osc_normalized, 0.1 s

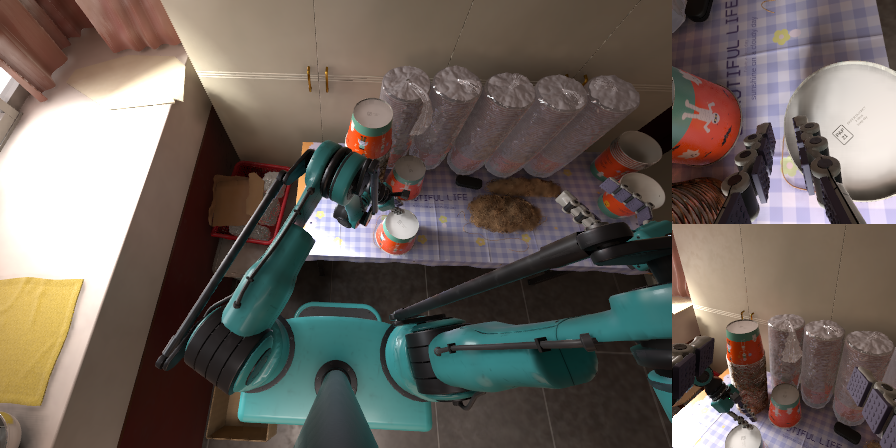R 334 -449 667, 89 42 -20, 38 -90 -20, 116. L 541 -214 153, 15 -54 -82, -99 -14 -9, 20. Camera 33 -1 1149, 40 2 -92, 4 -100 0

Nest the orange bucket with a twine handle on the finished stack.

[0.000, 0.000, 0.000, 0.000, 0.000, 0.000, -1.00, 0.000, 0.000, 0.000, 0.000, 0.000, 0.000, 1.00]
